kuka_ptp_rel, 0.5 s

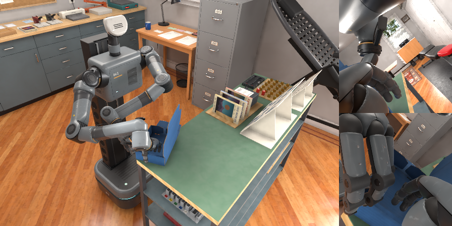R joints 37 49 -20 96 99 -101 -70, 532 -209 917, 0 2 -100, -37 93 2, 62, tips 17 7 123, 27 85 124, 6 86 124, -16 88 121. L joints 88 -4 -97 91 21 -101 119, 452 -259 934, 51 -1 -86, -86 3 -51, 45, tips 17 -16 123, 26 -78 125, 6 -78 124, -14 -57 118. Torso joints 621. Base. Camera 1149 -773 1786, -53 61 -59, 75 66 1

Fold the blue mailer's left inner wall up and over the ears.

R: PTP_REL {A1 5.86, A2 1.94, A3 -3.56, A4 2.09, A5 3.60, A6 1.66, A7 6.68}
R: GRIP(62.8)
R: SET_ring({ring_x -0.3, ring_y -1.1, ring_z 0.2})
L: PTP_REL {A1 -1.04, A2 25.40, A3 1.41, A4 32.07, A5 -1.30, A6 5.64, A7 -5.65}
L: SET_ring({ring_x -1.7, ring_y -21.6, ring_z 4.1})
SET_torso({t1 -1.2})
SET_base({forward -0.1, left 0.0, turn_left -0.05})
